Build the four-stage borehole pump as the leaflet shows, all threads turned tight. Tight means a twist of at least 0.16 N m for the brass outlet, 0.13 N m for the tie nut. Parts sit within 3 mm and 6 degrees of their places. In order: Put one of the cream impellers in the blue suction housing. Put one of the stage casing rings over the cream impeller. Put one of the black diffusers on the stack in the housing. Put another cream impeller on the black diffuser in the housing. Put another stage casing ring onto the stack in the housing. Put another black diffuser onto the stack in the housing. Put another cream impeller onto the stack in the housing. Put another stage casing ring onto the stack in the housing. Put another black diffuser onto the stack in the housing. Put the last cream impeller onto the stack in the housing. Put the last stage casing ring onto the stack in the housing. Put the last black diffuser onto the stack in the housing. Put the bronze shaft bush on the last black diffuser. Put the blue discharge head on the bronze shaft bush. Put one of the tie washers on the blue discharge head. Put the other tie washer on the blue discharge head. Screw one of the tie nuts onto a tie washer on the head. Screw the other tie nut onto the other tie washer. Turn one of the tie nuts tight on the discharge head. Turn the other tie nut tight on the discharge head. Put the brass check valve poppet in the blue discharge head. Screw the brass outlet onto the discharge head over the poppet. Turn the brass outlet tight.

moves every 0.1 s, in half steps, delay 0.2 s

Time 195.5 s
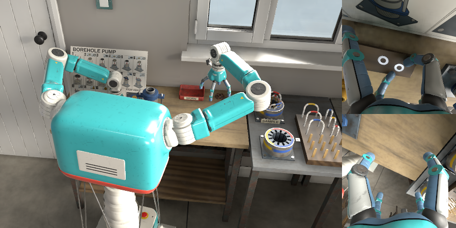C540 R557755592500600500593500462123t500431622i569500623m500568623r433500623e588711527 L434811618500600501565499576028t500521611i596500609m500480611r403500608e368728614

Lt500497501m500503501
Lt500497501
Lt500499500i499500501m500503499r501500501
Lt500498498i496500503m500505497r503500503
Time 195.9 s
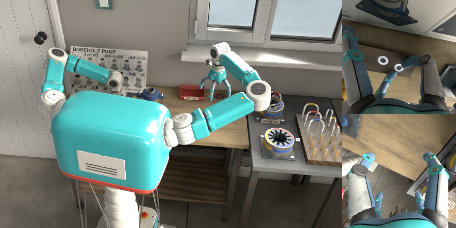C540 R557755592500600500593500462123t500431622i569500623m500568623r433500623e588711527 L434811618500600501565499576016t500515611i596500609m500486611r403500608e368728614

Li495500504r506500505
Lt500497498i495500504m500506497r506500505
Li495500504r506500505
Li495500504r505500504
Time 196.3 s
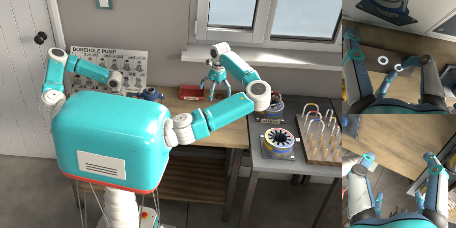C540 R557755592500600500593500462123t500431622i569500623m500568623r433500623e588711527 L434811618500600501565499576015t500515610i593500611m500486610r406500610e368728614

Li494500504r504500503
L500488494t500495498i494500504m500508496r502500501
L502456483t500494497m500510495
L511422472500498500500t500493496i495500503m500511494r501500501
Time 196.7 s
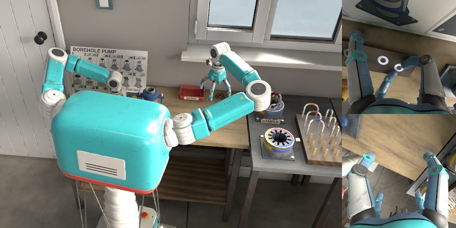C540 R557755592500600500593500462123t500431622i569500623m500568623r433500623e588711527 L434811618500600500565500576015t500515610i588500615m500486610r412500615e368728614

L528400457t500492494m500512492r504500502
L545392451500498500500t500491494i497500502m500513491r505500503e536436495
L560392453500498500500i497500502m500512492r503500502
L570396459500498500500t500492495i497500501r504500502
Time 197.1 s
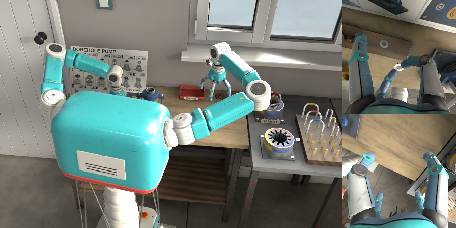C540 R557754592500600500593500462123t500431622i569500623m500568623r433500623e588711527 L437796612500600501564499577015t500515611i582500619m500487611r414500617e369720613

L575402463500496500500i498500501m500511492
L582406466t500493496m500511493
L591410469498498501500i498500501m500510494r503500501
L597416474498498501500t500494496r503500502
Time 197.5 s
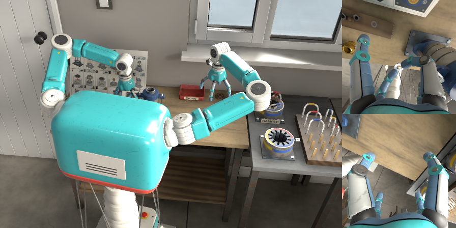C540 R557755592500600500593500462123t500431622i569500623m500568623r433500623e588711527 L452774603500600501563499578015t500515611i578500621m500487611r420500620e382707611

L603426481500496500500m500509495r504500502
L608450492502496499500t500495496m500508495
L610488508502496499500i499500500m500507495r501500500
L593522521500496500500t500496497m500506496
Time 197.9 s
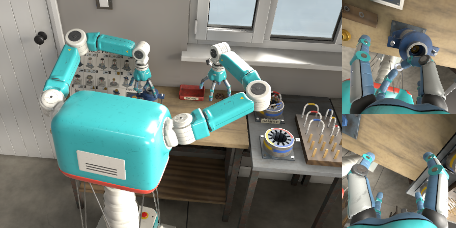C540 R557755592500600500593500462123t500431622i569500623m500568623r433500623e588711527 L473756598500600500561500579015t500515612i577500621m500487612r423500621e402700606

L553546529i501500499r498500499
L519550526501498498500i503500499r497500499
L504528514
hold
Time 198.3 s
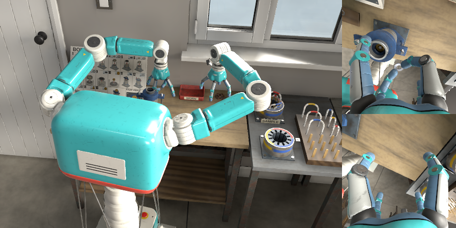C540 R557755592500600500593500462123t500431622i569500623m500568623r433500623e588711527 L492759602499600500559501581015t500514611i576500621m500486612r424500622e420705601

hold
hold
hold
Li503500498m500507495r497500498
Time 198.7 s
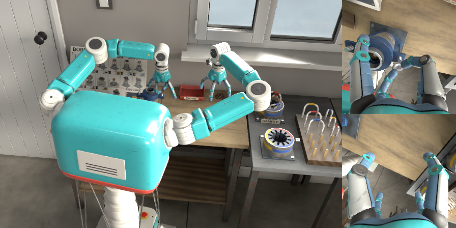C540 R557755592500600500593500462123t500431622i569500623m500568623r433500623e588711527 L493763604500600501559500581015t500514611i579500621m500486612r421500621e421707601

Li506500496r494500496
Li508500495r492500495
Li508500495r492500495
Li508500495r492500495
Li507500495m500506496r493500495
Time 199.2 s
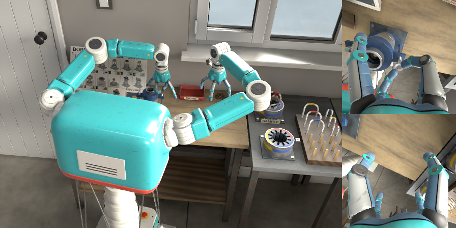C540 R557755592500600500593500462123t500431622i569500623m500568623r433500623e588711527 L493763604500600501559499581015t500515611i584500618m500487611r417500618e421707601

hold
hold
hold
L501502502
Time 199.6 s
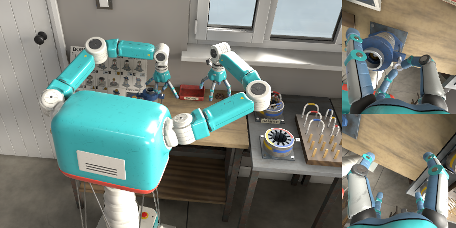C540 R557755592500600500593500462123t500431622i569500623m500568623r433500623e588711527 L493763604500600501559499581015t500515611i592500612m500487611r408500612e421707601

L501506504
L501508502
L500506500
L499508498
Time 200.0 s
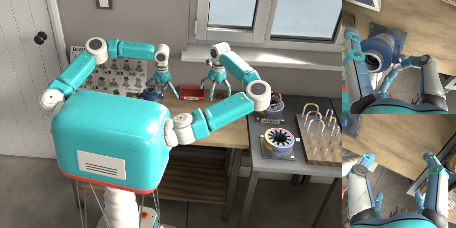C540 R557755592500600500593500462123t500431622i569500623m500568623r433500623e588711527 L493764604500600500558499581015t500515611i593500611m500487611r407500611e421708602

L499510498
L498510499
L497510497
L499510498
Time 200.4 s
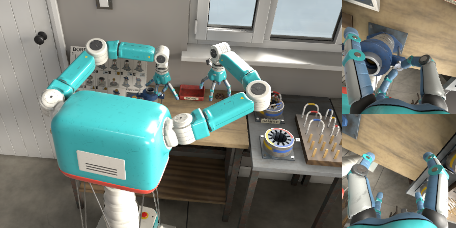C540 R557755592500600500593500462123t500431622i569500623m500568623r433500623e588711527 L493767605500600501559499581015t500515611i593500611m500487611r407500611e421709602

L499510498
L499508498
L499504498
hold
